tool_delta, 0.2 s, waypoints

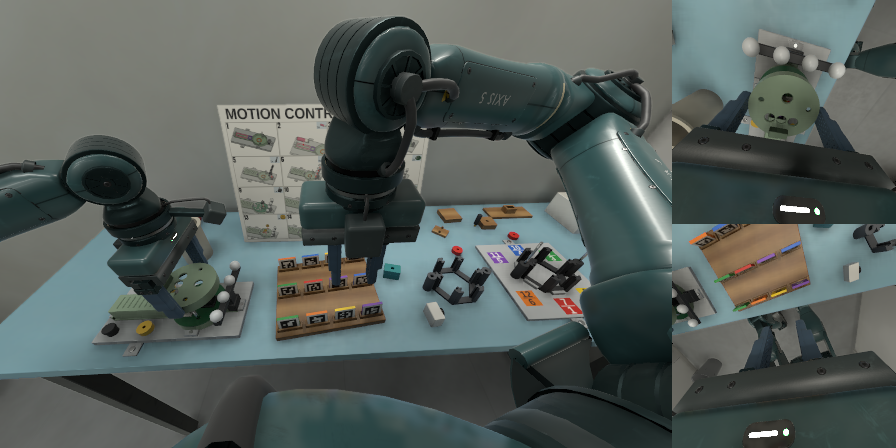R 22 233 182, 0 100 0, 100 0 5, 33. L -248 325 229, 0 100 0, 6 0 -100, 89. Base. Head -19 40. Camera 411, 0 64 76, 100 0 0

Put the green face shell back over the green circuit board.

L499500509500500500497 B500500500
